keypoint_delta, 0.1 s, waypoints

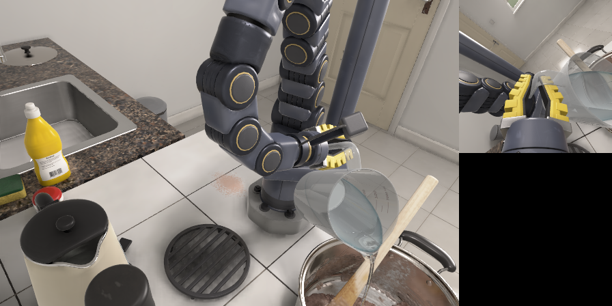R 188 293 420, 81 27 52, 21 70 -68, 6. Camera 608, 3 60 80, 100 -5 0

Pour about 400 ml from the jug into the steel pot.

R504504484500495500496490513
